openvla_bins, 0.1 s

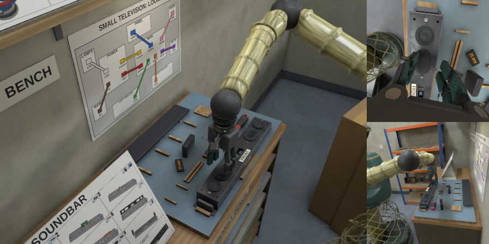R 122 132 1086, 1 78 62, -73 -42 54, 54. Base. Camera 897, -1 -78 -62

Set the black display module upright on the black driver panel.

120 127 132 128 154 148 122 128 128 128
